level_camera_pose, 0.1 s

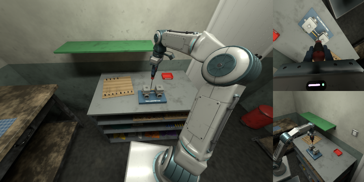R 128 376 555, -5 100 3, -56 0 -83, 31. Camera 672, 0 72 69, 100 0 0
R532594389495600503444500417031

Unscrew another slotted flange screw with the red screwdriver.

R531594388497600505412500453023
